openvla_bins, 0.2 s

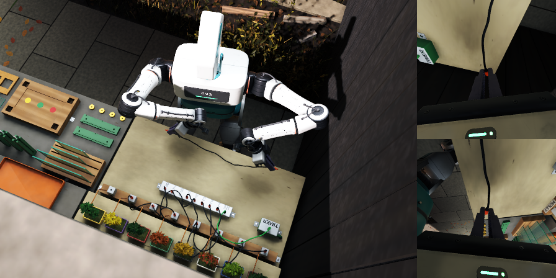R -182 -40 1839, -55 22 81, -48 70 -52, 11. L 296 130 1770, 51 54 67, 7 -80 59, 10. Base. Camera 1793, 2 -39 -92

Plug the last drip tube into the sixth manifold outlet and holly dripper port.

113 134 104 108 144 139 0 102 126 107 115 102 118 0 128 128 128
